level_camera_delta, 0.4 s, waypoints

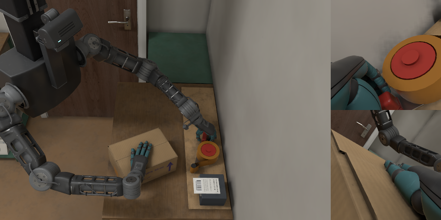R -57 1331 806, 9 89 44, 18 -45 87, 29, tips 54 104 74, 27 143 97, 4 153 102, -18 145 98. L 261 1363 981, -1 100 0, -98 -1 20, 36, tips 15 -21 125, 21 -72 126, 4 -72 126, -12 -72 122. Base. Camera 1398, 3 76 65, 100 -5 0

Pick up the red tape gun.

R499505499499500501499t498500500i499498503m501499502r500498502 L500500501500499499485t500492500i500509500m500509500r500508500 B500500500
